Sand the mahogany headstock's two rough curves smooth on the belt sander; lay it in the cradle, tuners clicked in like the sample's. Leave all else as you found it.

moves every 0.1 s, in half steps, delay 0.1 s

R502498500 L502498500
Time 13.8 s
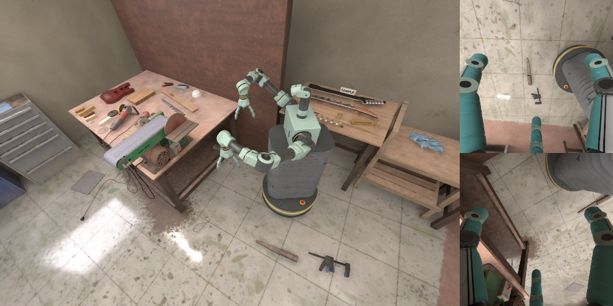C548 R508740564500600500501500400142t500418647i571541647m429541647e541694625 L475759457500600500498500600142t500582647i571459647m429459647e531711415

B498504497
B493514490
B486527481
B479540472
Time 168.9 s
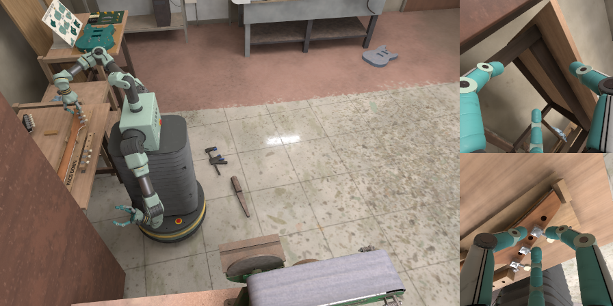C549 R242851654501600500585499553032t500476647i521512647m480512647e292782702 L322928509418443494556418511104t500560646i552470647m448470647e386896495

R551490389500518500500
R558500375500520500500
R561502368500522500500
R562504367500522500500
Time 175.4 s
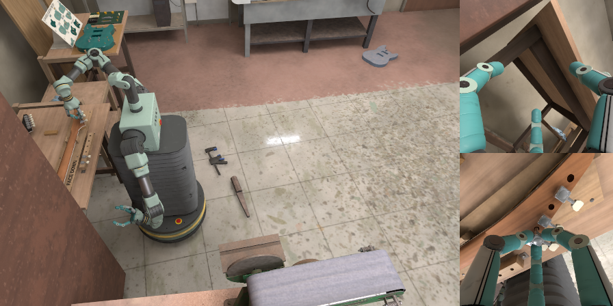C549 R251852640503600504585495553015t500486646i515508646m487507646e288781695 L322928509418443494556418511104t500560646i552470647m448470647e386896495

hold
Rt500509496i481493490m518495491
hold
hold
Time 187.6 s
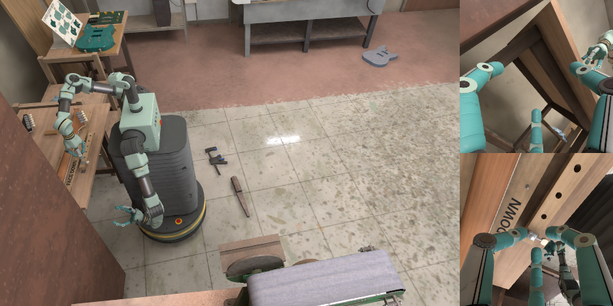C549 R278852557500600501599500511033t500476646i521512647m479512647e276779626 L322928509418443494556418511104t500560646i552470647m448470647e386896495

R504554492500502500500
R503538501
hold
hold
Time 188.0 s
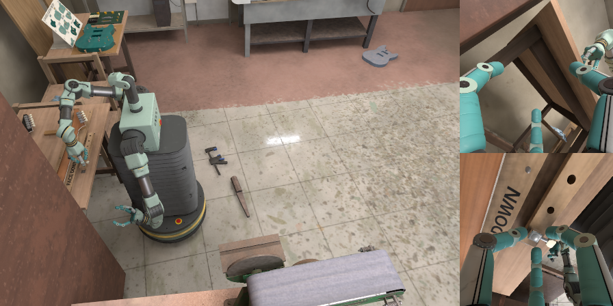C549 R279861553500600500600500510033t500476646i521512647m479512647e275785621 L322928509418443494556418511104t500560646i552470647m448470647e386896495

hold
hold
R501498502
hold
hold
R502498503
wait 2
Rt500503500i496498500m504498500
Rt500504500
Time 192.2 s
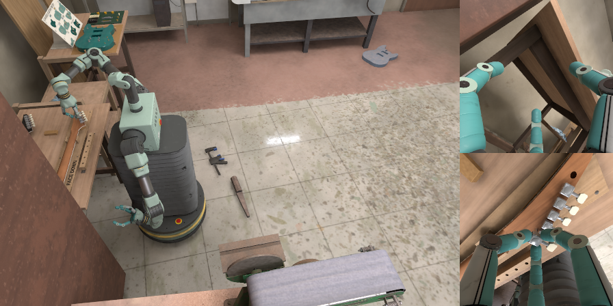C549 R247846638500600499590500544017t500484645i514508646m485508646e288779695 L322928509418443494556418511104t500560646i552470647m448470647e386896495

R460496616501486502500
R470508585501488502500
R482522553
R492522524
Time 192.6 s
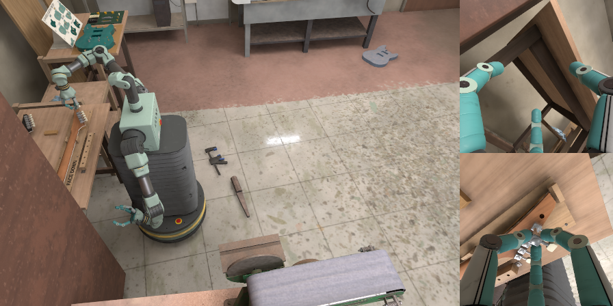C549 R240846657500600499586500551017t500484645i514508646m485508646e294781703 L322928509418443494556418511104t500560646i552470647m448470647e386896495

hold
R501502502
Ri483492491m516493492
hold
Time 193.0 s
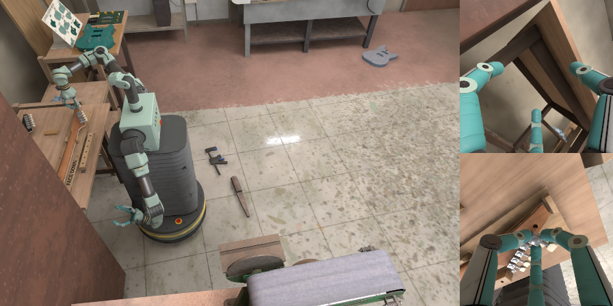C549 R239849661500600500585500553017t500484645i514508646m485508646e294783704 L322928509418443494556418511104t500560646i552470647m448470647e386896495

hold
hold
hold
R503496498
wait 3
R502506499503498498500
R501514497504496495500
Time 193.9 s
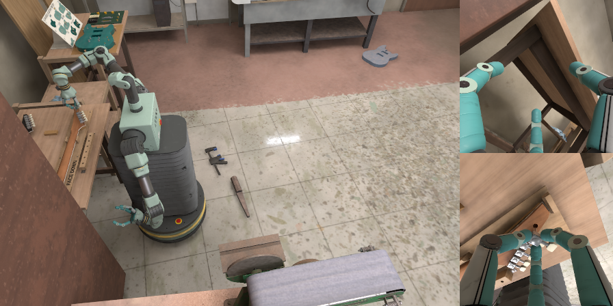C549 R239849661500600500585500552017t500484645i514508646m485508646e294783704 L322928509418443494556418511104t500560646i552470647m448470647e386896495

R501520497504494495500
R501522497503496498500
R502522499
R503520501
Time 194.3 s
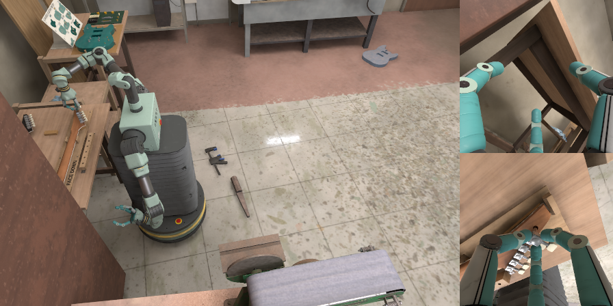C549 R239851660502600502584497555017t500484645i514508646m485508646e292784703 L322928509418443494556418511104t500560646i552470647m448470647e386896495

R503514501
hold
hold
hold
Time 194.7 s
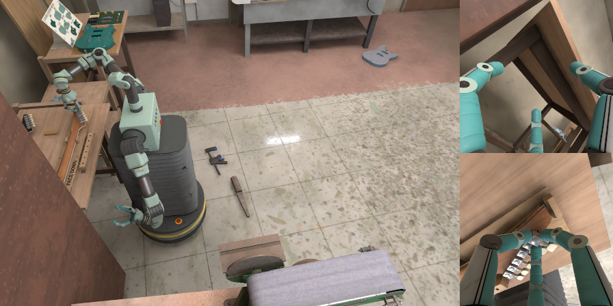C549 R239854660502600502584497555017t500484645i514508646m485508646e292785703 L322928509418443494556418511104t500560646i552470647m448470647e386896495

hold
Rt500505498i491496496m509496496
Rt500499500i499500500m501500500
Rt500499500i501501500m499501500
Rt500498500i502501500m498501500
Rt500497500i503502500m497502500
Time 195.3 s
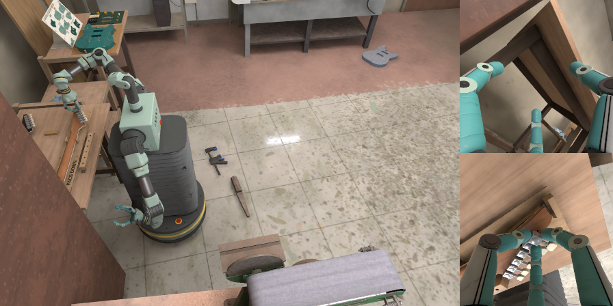C549 R239855660502600502584497555020t500482646i515509647m484509646e292785703 L322928509418443494556418511104t500560646i552470647m448470647e386896495

Rt500496500m497502500
Ri504502500m497502500
Rt500498500
Rt500498500
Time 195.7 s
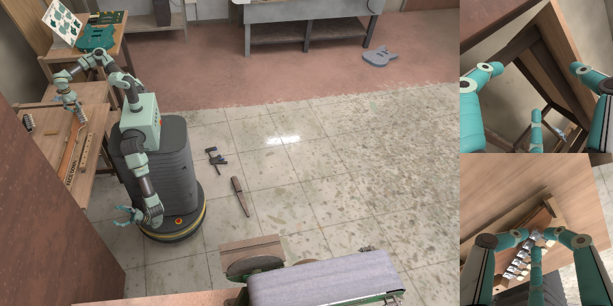C549 R239855660502600502584497555028t500478646i518511647m481511646e292785703 L322928509418443494556418511104t500560646i552470647m448470647e386896495

Rt500498501i501501500m499501500
R503490501i501501500
R503476501
R503470501
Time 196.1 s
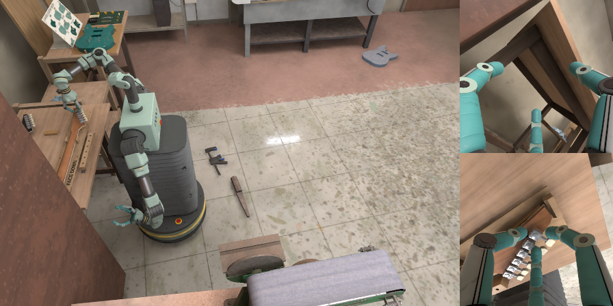C549 R239854660502600502584497555032t500476647i521512647m479512646e292785703 L322928509418443494556418511104t500560646i552470647m448470647e386896495

hold
hold
hold
hold
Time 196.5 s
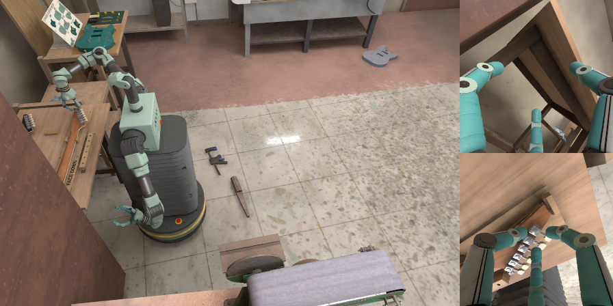C549 R239851660502600502584497555033t500476647i521512647m479512646e292783703 L322928509418443494556418511104t500560646i552470647m448470647e386896495

Rt500511500i492495500m509495500
Rt500514500i488493500m512493500
hold
hold
hold
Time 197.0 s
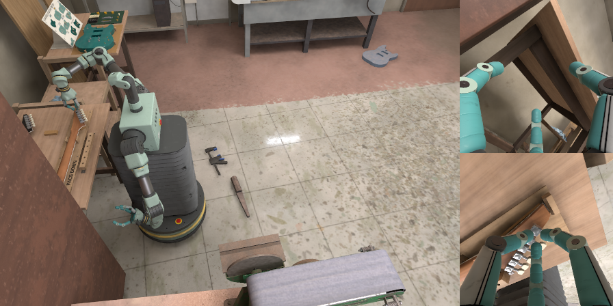C549 R239851660502600502584497555010t500488647i512507647m489506647e292783703 L322928509418443494556418511104t500560646i552470647m448470647e386896495

Rt500501500
hold
Ri499500500
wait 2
R500510500497502502500
R500524500495504503500
R500536500495506503500
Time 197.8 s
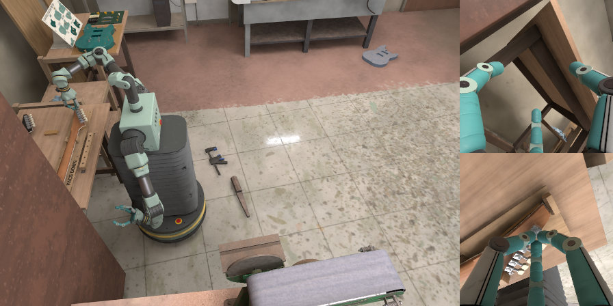C549 R239851660502600502584498554004t500490647i508505647m491505646e292783703 L322928509418443494556418511104t500560646i552470647m448470647e386896495

R500540500
R502536499
R502538499500500500500i501499501
R500538500m500500502
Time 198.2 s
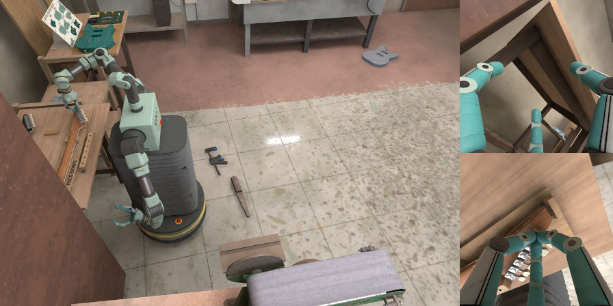C549 R239855660499600500585501552004t500490647i508505646m491505646e292786705 L322928509418443494556418511104t500560646i552470647m448470647e386896495

R500536500i501499503m500501503
Rm499501504
Ri499499504m498501505
Ri498499503m496502504
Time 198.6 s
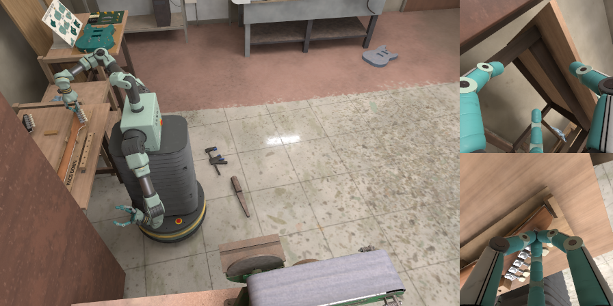C549 R239855660499600500585501552004t500490647i510505646m493505646e292787705 L322928509418443494556418511104t500560646i552470647m448470647e386896495

hold
R499526503
R501498502
R504482495
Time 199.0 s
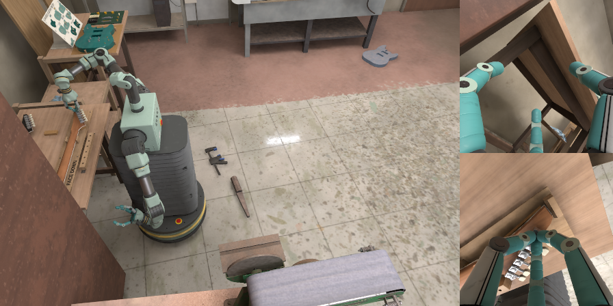C549 R239855660499600500585501552003t500490647i508505648m493504648e292786704 L322928509418443494556418511104t500560646i552470647m448470647e386896495

R512476482i501500498m499501498
R520478472i505502498m497501497
R525486469i502501497m500500497
R520500477i500500499
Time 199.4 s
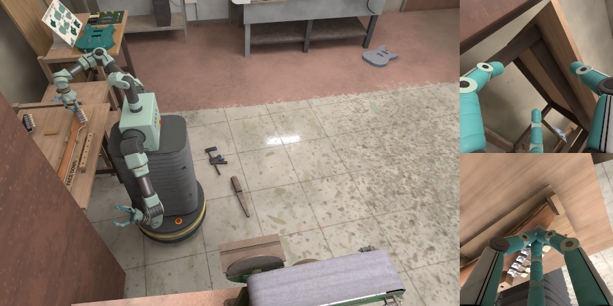C549 R239853658500600500585500553004t500490647i508505647m491505647e292785704 L322928509418444494556418511104t500560646i552470647m448470647e386896495

R510512486i499499500m501499501
R504524495
R502532499
R502536499
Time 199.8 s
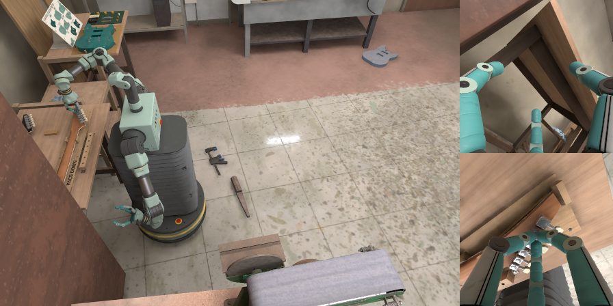C549 R242854655500600500585500552004t500490647i509505646m491505647e292785704 L322928509418443494556418511104t500560646i552470647m448470647e386896495

R503536501
R501538502i499501501m499501501
Ri497502502m498502502e493510497
Ri496503503m496503503
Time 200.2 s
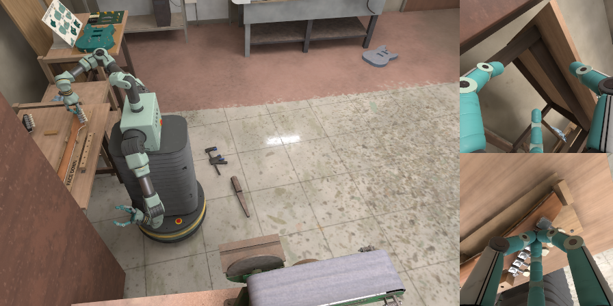C549 R242855655499600500585501552004t500490647i510504645m493504645e292786704 L322928509418443494556418511104t500560646i552470647m448470647e386896495

Ri494503503m495503505
Rt500499500i493503502
R503538501
R503536501
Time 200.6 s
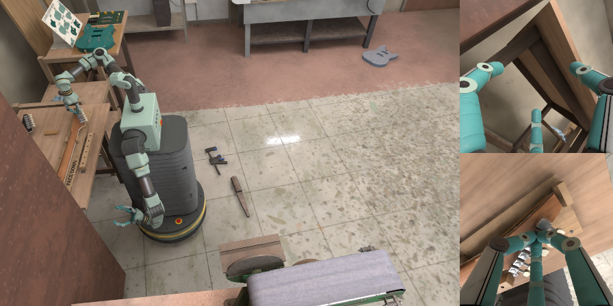C549 R242855655499600500585501552004t500490647i508505647m491505647e292785703 L322928509418443494556418511104t500560646i552470647m448470647e386896495

R503512501
R504488499
R509478489
R519476478t500501500i504500498m500500498
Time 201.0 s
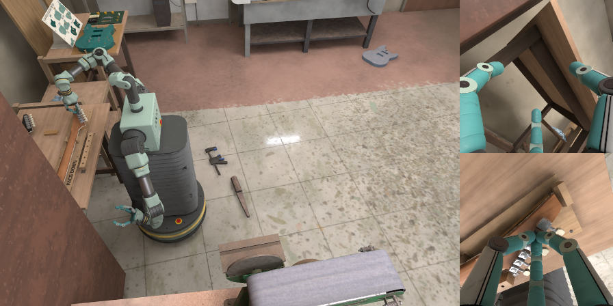C549 R241854655500600500585500553004t500489647i505506648m491506648e292785703 L322928509418443494556418511104t500560646i552470647m448470647e386896495

R523480470i505498498m502499496
R523492473
R514508481i501500500m501500500
R508518490m500500501
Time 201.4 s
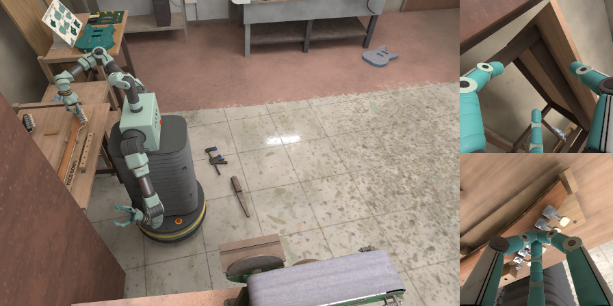C549 R244852651500600500585500553004t500490647i509505646m492505646e292783702 L322928509418443494556418511104t500560646i552470647m448470647e386896495

R502528496
R503534501
R503534501
R501538502i500500501
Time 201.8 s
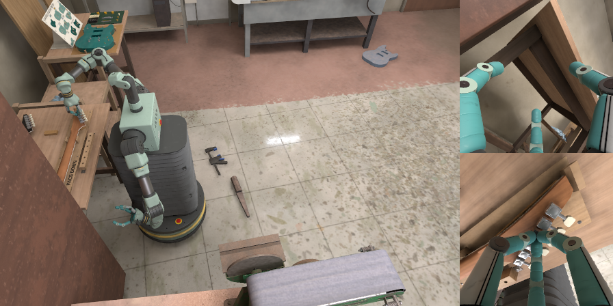C549 R245855650500600500585500552003t500490647i509505646m492505646e291785702 L322928509418443494556418511104t500560646i552470647m448470647e386896495

R501538502i499501502m498500502
Ri498502503m497501503
Rt500499500i498503504m496501504
Ri497504504m495502505
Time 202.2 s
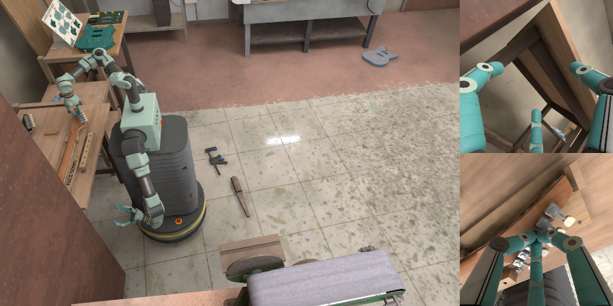C549 R245855650499600500585501552003t500490647i509504646m492504646e291785702 L322928509418443494556418511104t500560646i552470647m448470647e386896495

Ri497505504m494503505
hold
R501526502
R503498501
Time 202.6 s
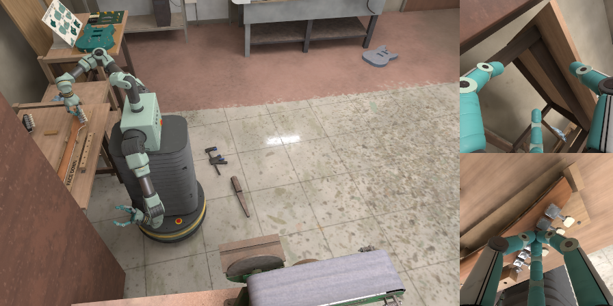C549 R245855650498600500585501552003t500490647i507504648m492505648e291785702 L322928509418443494556418511104t500560646i552470647m448470647e386896495

R506482494
R515476483t500501500i503501498m500500498
R521478474i510502499m501499496
R524486472i504498497
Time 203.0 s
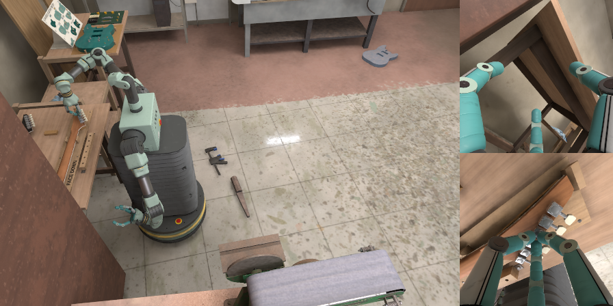C549 R245853649500600500585500553005t500490647i507506648m490506648e291784701 L322928509418444494556418511104t500560646i552470647m448470647e386896494

R518502476i500499499m501500499
R510514486m500500501
R506524494
R502532499
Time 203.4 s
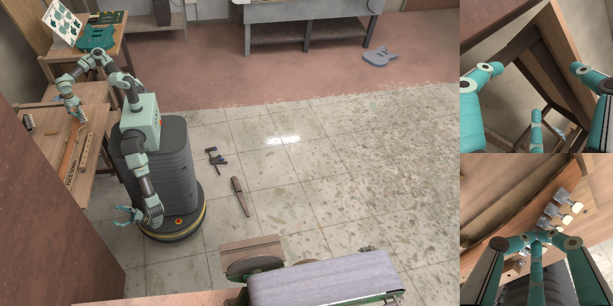C549 R248853645500600500585500553004t500491647i510505646m491505646e290783700 L322928509418443494556418511104t500560646i552470647m448470647e386896495

R503536501
R503536501i499500501
R501540502m499500502
Rt500499500i497502503m498501503
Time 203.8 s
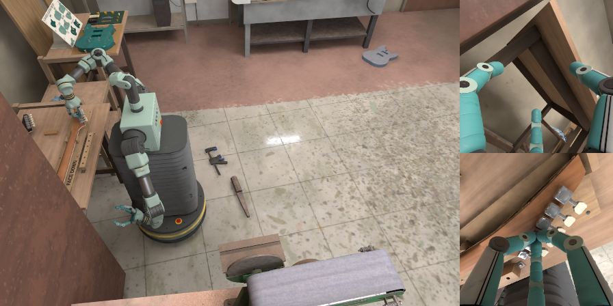C549 R248855645499600500585501552004t500491647i510504646m492504645e290785701 L322928509418443494556418511104t500560646i552470647m448470647e386896495

Ri496502503m498502504
Ri494503503m497503504
Ri494504503m496504504
hold
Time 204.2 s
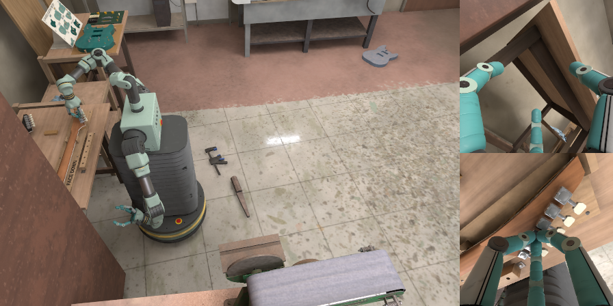C549 R248855645498600500585501552004t500490647i508504647m492504647e290785701 L322928509418443494556418511104t500560646i552470647m448470647e386896495

R503536501
R503514501
R505488497
R511480488i503501498m501500498
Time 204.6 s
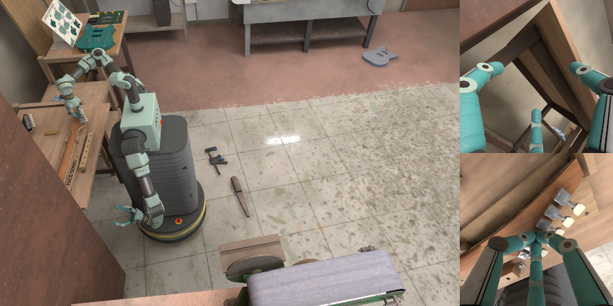C549 R248854645499600501585501553003t500490647i506505649m491505648e290784700 L322928509418443494556418511104t500560646i552470647m448470647e386896495

R518476476i510503499m502500496
R523482473t500501500i508501498
R523494473i501500499m500500499
R517508482i497499499m499500501
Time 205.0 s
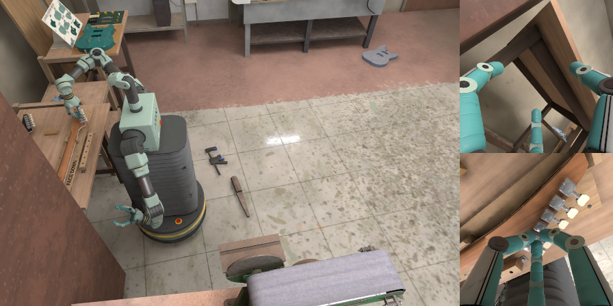C549 R250852641500600500585500553006t500490647i512506647m492505645e289783699 L322928509418443494556418511104t500560646i552470647m448470647e386896494

R508518490i496498500
R502528496i498499500e492508496
R502534499
R503534501
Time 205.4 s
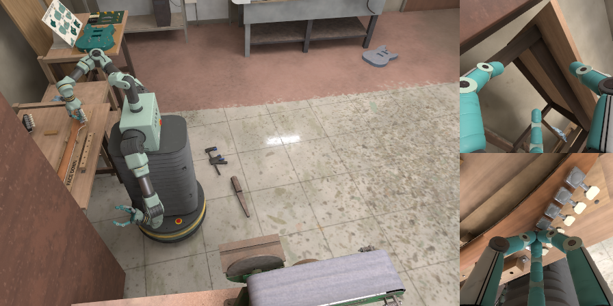C549 R251855640500600500585500552004t500491647i509505646m491505646e289784698 L322928509418443494556418511104t500560646i552470647m448470647e386896495

R503538501i500500501m500500501
R501538502i499501503m499500503
Rt500499500i498501504m499500504
Ri496501503m498501505
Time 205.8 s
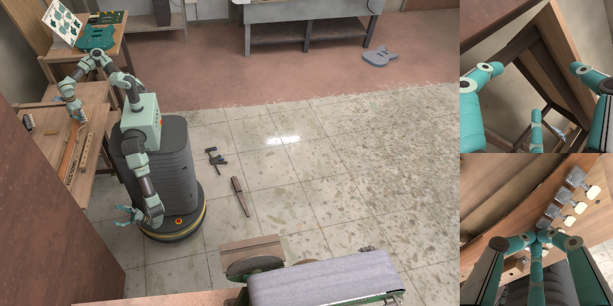C549 R251855640499600500585501552004t500490647i510504646m492504646e288784698 L322928509418443494556418511104t500560646i552470647m448470647e386896495

Ri495502503m496502505
Ri495503502m495503504
hold
R500526500
R500500500
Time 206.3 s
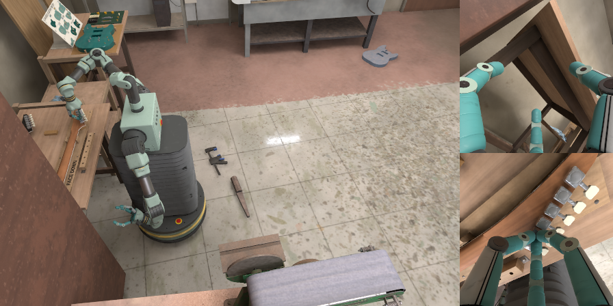C549 R251854640499600500585501552003t500489647i508504648m493504648e288783698 L322928509418443494556418511104t500560646i552470647m448470647e386896495

R504484495
R512478482t500501500i501501498m499500498
R521478474i506501498m496501497
R524486472i503499497m500499496
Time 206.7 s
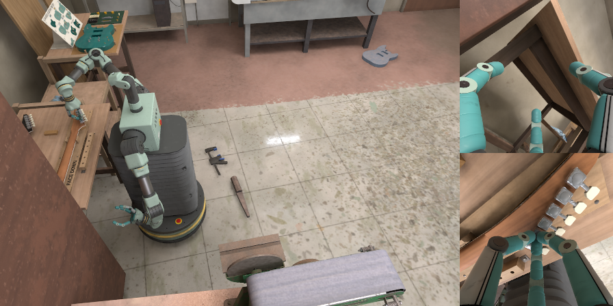C549 R251854639500600500585499553004t500490647i506506649m490506649e288782697 L322928509418444494556418511104t500560646i552470647m448470647e386896494

R519500478i501500499m500500499
R510512486i499499500
R506524494m501500501
R502532499
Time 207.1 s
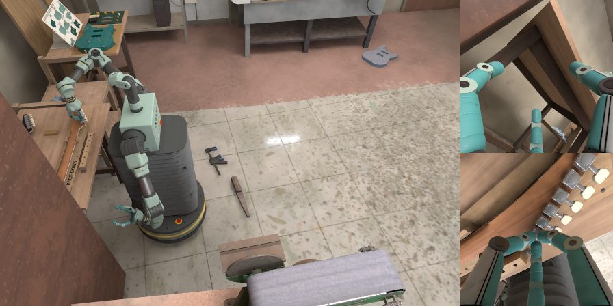C549 R254853635500600500585500553005t500490647i509505646m490505646e287782696 L322928509418443494556418511104t500560646i552470647m448470647e386896495

R503536501
R501536502
R501538502i499501501m501500501
Ri497502502m501501502
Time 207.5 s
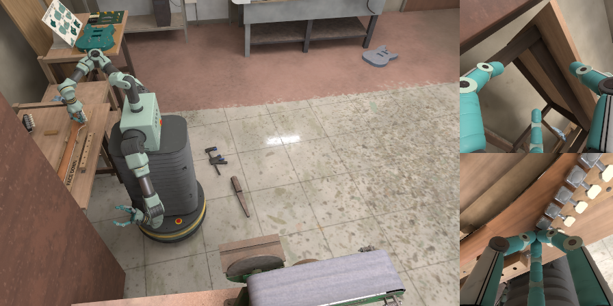C549 R254855635499600500585501552004t500490647i510504646m491504646e287783696 L322928509418443494556418511104t500560646i552470647m448470647e386896495

Rt500499500i496503503m500501503
Ri495504503m500502504
Ri493505503m499503504
hold
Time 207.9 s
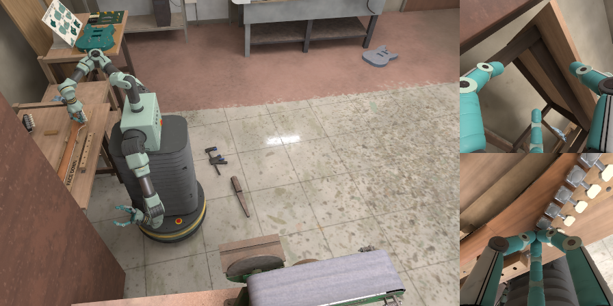C549 R254855635499600500585501552004t500490647i509504647m492504647e287783696 L322928509418443494556418511104t500560646i552470647m448470647e386896495

R499536503i499501499m499500499
R501514502i501500499m500500499
R499484503t500499500
R492458503499498498500t500498500i502501501m498501501
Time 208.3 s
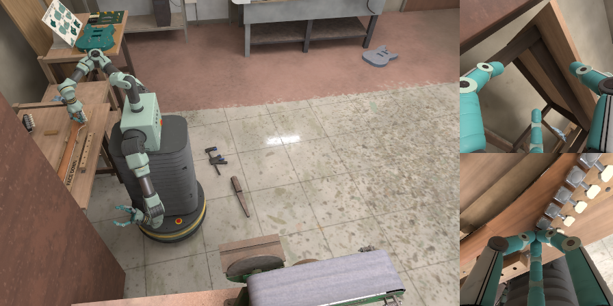C549 R254855635499600500585500552004t500489647i509504646m492504646e287783696 L322928509418443494556418511104t500560646i552470647m448470647e386896495

R484438506501496497500t500496500i504502501m497502501
R465436509500490493500t500490500i509506500m490506500
R442450515503484486500t500483500i515510500m484509500
R412466520504478481500t500477500i519513500m480512500
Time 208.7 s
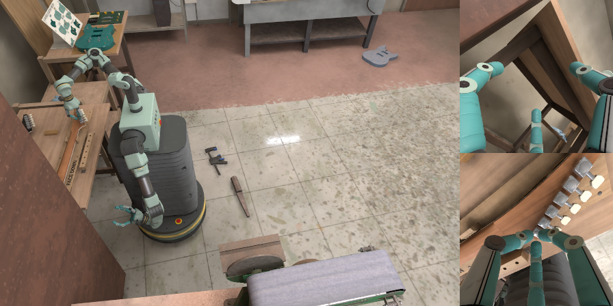C549 R252848636502600501584498554013t500484647i513506647m488506647e288779694 L322928509418443494556418511104t500560646i552470647m448470647e386896494

R394478525506474477500t500475500i522514500m477514500
R388482527506472477500t500474500i523514500m476514500
R394484525504472478500t500478499i522512499m478513499
R412484520503476483500
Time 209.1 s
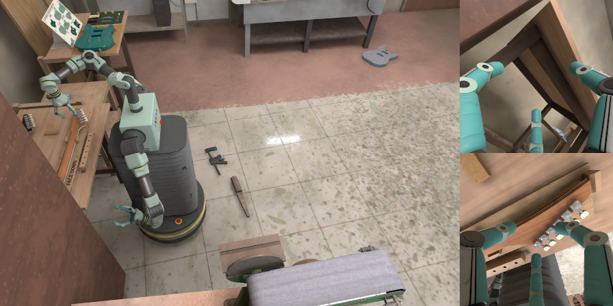C549 R237844639514599504576487564072t500454647i537522647m463521647e282778683 L322928509418444494556418511104t500560646i552470647m448470647e386896495

R433486516502480489500
R462490511503488493500t500498500i503502500
R483494507
hold
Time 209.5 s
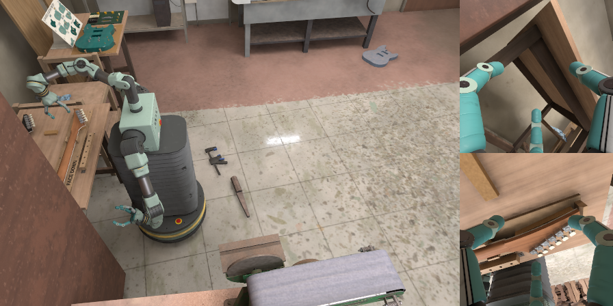C549 R224842642522597508566480572103t500441646i551529646m449530646e275780668 L322928509418443494556418511104t500560646i552470647m448470647e386896495

hold
hold
hold
hold
